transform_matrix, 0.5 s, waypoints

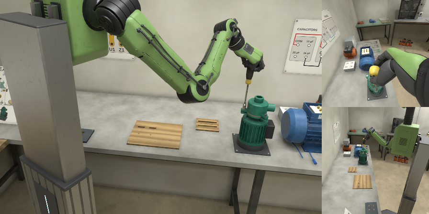R 603 -398 385, 56 13 -82, 11 -99 -9, 23, tips 15 27 124, 23 63 125, 6 66 124, -10 42 56. Base. Camera -530 -760 767, 72 52 -46, 60 -80 2
matrix: 0.823 0.107 0.557 0.603 0.038 -0.990 0.135 -0.398 0.566 -0.090 -0.819 0.385; gripper: 0.023; thumb: 0.015 0.027 0.124; index: 0.023 0.063 0.125; middle: 0.006 0.066 0.124; ring: -0.010 0.042 0.056
base: 0.000 0.000 0.000

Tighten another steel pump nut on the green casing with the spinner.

matrix: 0.796 0.100 0.596 0.605 0.022 -0.990 0.136 -0.397 0.604 -0.095 -0.791 0.383; gripper: 0.008; thumb: 0.015 0.043 0.120; index: 0.022 0.057 0.123; middle: 0.006 0.060 0.123
